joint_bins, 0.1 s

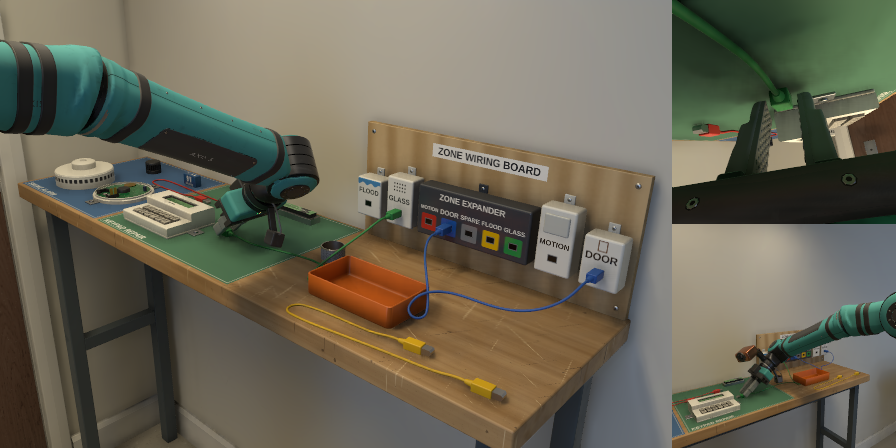R joints 14 9 106 53 70 -107, 754 4 20, 24 72 -65, -95 32 0, 23. Camera -162 -640 447, 85 39 -36, 43 -91 1

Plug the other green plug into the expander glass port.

128 128 128 128 128 128 54
